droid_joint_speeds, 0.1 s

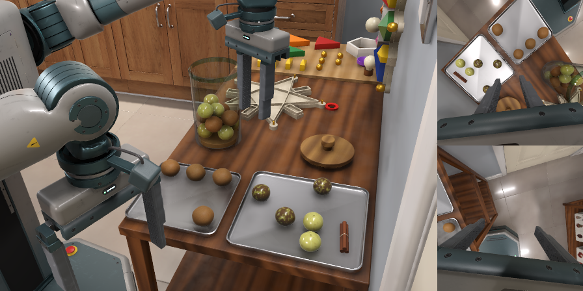R joints 102 41 -86 100 100 -99 77, 605 -221 166, 0 0 -100, -27 -96 0, 128. L joints 111 37 -98 92 108 -93 -60, 630 208 196, -1 -4 -100, -90 43 -1, 48. Torso joints 580. Base. Camera 925 -511 636, -39 73 -56, 90 44 -5

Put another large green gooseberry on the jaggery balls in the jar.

[0.00, 0.00, 0.00, 0.00, 0.00, 0.00, 0.00, 0.00, -0.16, -0.51, -0.14, -0.66, -0.09, 0.17, -0.14, 0.63, 0.002, 0.000, 0.000, 0.00]
